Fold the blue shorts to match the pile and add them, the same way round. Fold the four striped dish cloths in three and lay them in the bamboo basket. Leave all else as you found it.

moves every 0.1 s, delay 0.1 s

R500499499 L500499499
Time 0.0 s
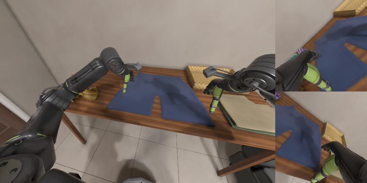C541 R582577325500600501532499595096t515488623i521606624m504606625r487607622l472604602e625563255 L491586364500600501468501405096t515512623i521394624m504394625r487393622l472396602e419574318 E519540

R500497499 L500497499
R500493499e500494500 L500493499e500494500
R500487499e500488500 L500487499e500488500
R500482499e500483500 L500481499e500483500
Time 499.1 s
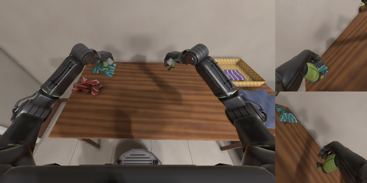C552 R552597374500597524469477592017t515531624i521563625m504563625r487563622l473565609e607588288 L461597374500597524470523407017t515469624i521437625m504437625r487437622l472435609e408587290 E500552

B500539500
B499534500
B499529501
B500525501
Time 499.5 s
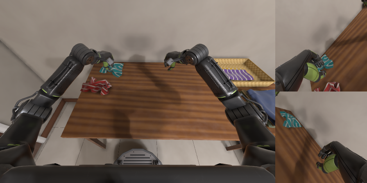C552 R552597374500597524469477592017t515531624i521563625m504563625r487563622l473565609e607588287 L461597374500597524470523407017t515469624i521437625m504437625r487437622l472435609e407587290 E500552

B500520500
B500515500
B500509500
hold
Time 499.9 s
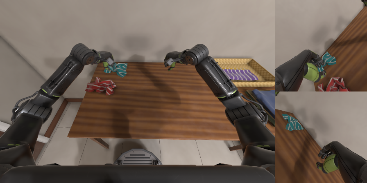C552 R552597374500597524469477592017t515531624i521563625m504563625r487563622l473565609e606588287 L461597374500597524470523407017t515469624i521437625m504437625r487437622l472435609e406587290 E500552

hold
hold
hold
hold
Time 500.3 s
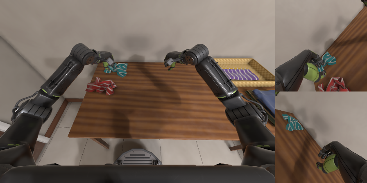C552 R551597374499597524469477592017t515531624i521563625m504563625r487563622l473565609e604588287 L461596374500597524470523407017t515469624i521437625m504437625r487437622l472435609e405587290 E500552

L498503497499501500500t500504500i500495500m500496500r500495500l500495500
L497508494498502500500t500507500i500493500m500493500r500493500l500492500
L494516490497503500500
L492523488495503500500
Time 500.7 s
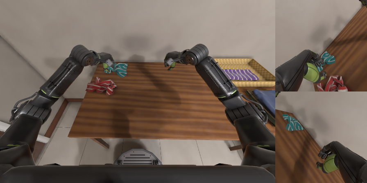C552 R551597374500597524469477592017t515531624i521563625m504563625r487563622l473565609e604588287 L460599372500598522468521408027t515474624i521432625m504432625r487431622l472429609e404587289 E500552

L491528487494504500500
L492530487494505499500
L491531487494505499500
L492530488494505500500
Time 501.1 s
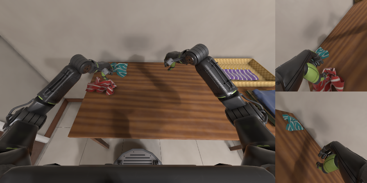C552 R551597374500597524469477592017t515531624i521563625m504563625r487563622l473565609e604588288 L457612367502599513462513408031t515476624i521430625m504430625r487430622l472427609e400590283 E500552

L493530490494505500500
L494531490494504500500
L493532491495504501500
L493532491496504502500
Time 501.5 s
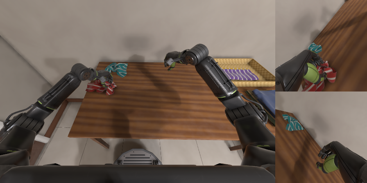C552 R551597374500597524469477592017t515531624i521563625m504563625r487563622l473565609e604588288 L454626362502600504456505410031t515476624i521430625m504430625r487430622l472427609e398593278 E500552

L496531493497503501500
L498529496498502501500
L500522498
L500513499
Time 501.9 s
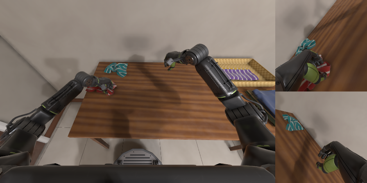C552 R551597374500597524469477592017t515531624i521563625m504563625r487563622l473565609e604588288 L452639360500600500452500412031t515476624i521430625m504430625r487430622l472427609e399596276 E500552

L500506499
hold
hold
hold
L501501499500501500500t500496500i500503500m500505500r500505500l500505500
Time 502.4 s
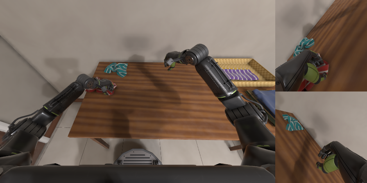C552 R551597374500597524469477592017t515531624i521563625m504563625r487563622l473565609e604588288 L452642360500600500452500412031t515476624i521430625m504430625r487430622l472427609e399597275 E500552

L502502499
Li500504500m500505500r500505500l501505500
Lt500497500i500503500m500505500r500505500l501505500
Lt500497500i500503500m500505500r500505500l500505500
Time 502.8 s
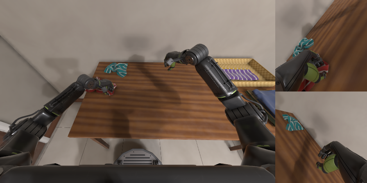C552 R551597374500597524469477592017t515531624i521563625m504563625r487563622l473565609e604588288 L452643360500600500451500413023t515472624i521434625m504435625r487436622l472433609e400598275 E500552

Li500503501m500505500r500505500l500505500
Lt500497501i500503501m500505500r500505500l500505500
Lt500497500i500505500m500505500r500505500l500505500
Lt500495500i500507500m500506500r500505500l500505500
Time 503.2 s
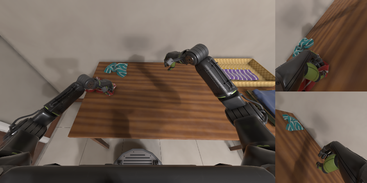C552 R551597374500597524469477592017t515531624i521563625m504563625r487563622l473565609e604588288 L452643360500600500451500413014t515469625i521438626m504442626r487442622l472440609e400598275 E500552

Lt500494500i500506500m500506500r500505500l500505500
Li500506500m500506500r500505500l500505500
Lt500495500i500507500m500506500r500506500l500505500
Lt500494500i500507499m500506500r500505500l500505500
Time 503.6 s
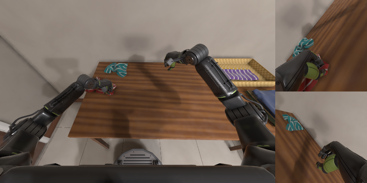C552 R551597374500597524469477592017t515531624i521563625m504563625r487563622l473565609e604588288 L452643360500600500451500413002t515464625i521445626m504449626r487448622l472446609e400598275 E500552

Lt500493499i500507498
Lt500494499i499504499
Lt501487496i499507498m501505497l501501500
Lt501481493i498510496m501507496
Lt502477491i499512495
L500500499m501508496
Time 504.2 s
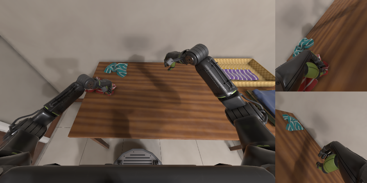C552 R551597374500597524469477592017t515531624i521563625m504563625r487563622l473565609e604588288 L452643360500600500451500413000t515463625i521449626m503451627r487453622l473451609e400598275 E500552

Lt502478492
L500495499
L501488498501499500500
L501476498503498499500m501507496
L502466498504497498500
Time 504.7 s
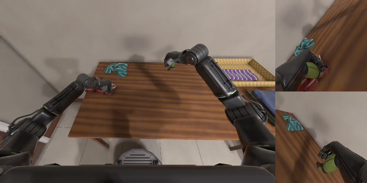C552 R551597374500597524469477592017t515531624i521563625m504563625r487563622l473565609e604588288 L452640360500600500452500412000t515462625i523450626m504451627r487453622l473451609e399597275 E500552

L502467498
L501475499502499499500
L501486499
L501494499
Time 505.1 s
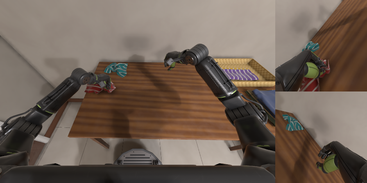C552 R551597374500597524469477592017t515531624i521563625m504563625r487563622l473565609e604588288 L453628360502600505455505411000t515462625i523449626m504451627r487453622l473451609e397594275 E500552

hold
hold
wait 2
R501499498500500502500t500497500i500502500m500502500r500503500l500503500 L500495499500499500500
R501500497500501505500 L501490499501498499500
